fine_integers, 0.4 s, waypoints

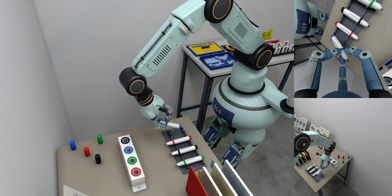R 430 40 107, -46 7 -89, 88 -10 -46, 11, tips 0 -15 145, 12 6 146, -11 5 145. Base. Camera 772 593 759, -34 -70 -63, -90 44 0
42967,4038,10719,-20473,-18198,4358,1121,0,-1487,14482,1192,605,14560,-1150,510,14540,0,0,0

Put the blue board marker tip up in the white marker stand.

46276,5105,13731,-22291,-20006,1632,47,0,-724,14085,-441,-130,13657,550,10,13640,-25,3,0
